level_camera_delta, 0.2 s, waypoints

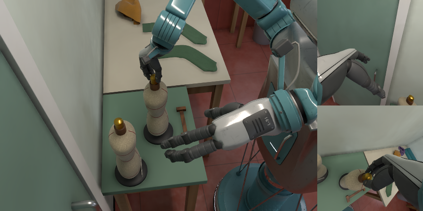R -39 650 632, 14 97 -17, -59 22 77, 19, tips 14 30 124, 25 63 125, 6 64 125. L 40 408 271, -64 67 38, 65 21 73, 96, tips 15 12 123, 21 -106 124, 4 -106 125. Base. Camera 967, -3 78 62, 100 4 0

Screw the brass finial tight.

R500499500500503500485t506526490i497486495m499486494 L500500500 B500500500
